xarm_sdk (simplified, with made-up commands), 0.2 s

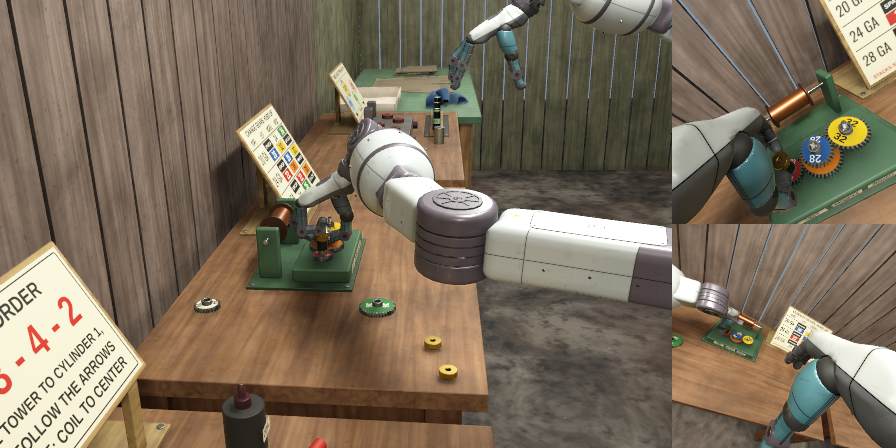R 619 -462 1232, 0 0 -100, 100 0 0, 119, tips 21 -14 152, 30 130 154, 6 130 155. L 925 -177 929, 1 -1 -100, -98 -18 -1, 17, tips 24 -32 133, 25 -86 135, 9 -54 93. Camera 426 1154 1483, 31 -89 -34, -95 -32 -4
right.set_servo_cartesian([618.9, -461.5, 1231.7, -180.0, 0.0, 90.0])
right.set_gripper_position(850)
right.move_thumb(21.3, -13.6, 151.9)
right.move_index(30.0, 129.6, 153.6)
right.move_middle(5.7, 130.2, 154.5)
left.set_servo_cartesian([925.0, -177.4, 928.6, -179.7, -0.5, -79.5])
left.set_gripper_position(125)
left.move_thumb(23.8, -32.0, 132.9)
left.move_index(25.3, -85.6, 135.3)
left.move_middle(8.7, -54.1, 92.5)

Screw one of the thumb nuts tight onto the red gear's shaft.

right.set_servo_cartesian([618.2, -461.5, 1232.0, -180.0, 0.0, 90.0])
left.set_servo_cartesian([930.2, -177.7, 929.6, -179.5, -0.5, -79.7])
left.set_gripper_position(120)
left.move_thumb(23.9, -31.8, 132.9)
left.move_index(25.5, -84.7, 135.1)
left.move_middle(8.7, -54.1, 92.6)
